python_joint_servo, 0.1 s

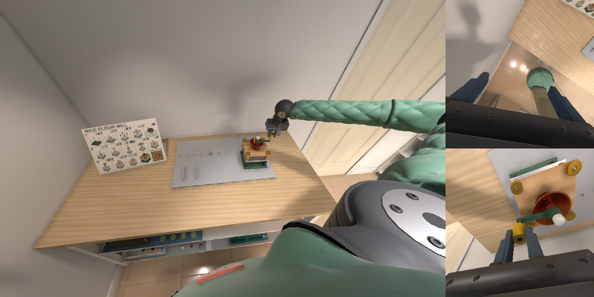R joints 80 88 -97 117 -112 67 61, 614 -598 248, 23 -12 -97, 45 89 0, 22. L joints -2 113 14 112 115 -91 25, 589 555 633, 0 0 -100, 0 -100 0, 110. Torso joints 909. Base. Head -26 45. Camera 132 -37 811, 63 -31 -71, -44 -90 0
right.servo_j([1.402, 1.538, -1.696, 2.042, -1.952, 1.173, 1.072])
right.gripper.move(0.022)
left.servo_j([-0.040, 1.967, 0.244, 1.948, 2.010, -1.596, 0.441])
left.gripper.move(0.110)
torso.move(0.909)
base.move(0.000, 0.000, 0.000)
head.move(-0.457, 0.779)

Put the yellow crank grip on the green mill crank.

right.servo_j([1.398, 1.528, -1.695, 2.024, -1.951, 1.165, 1.065])
right.gripper.move(0.000)
left.servo_j([-0.038, 1.966, 0.243, 1.949, 2.010, -1.597, 0.441])
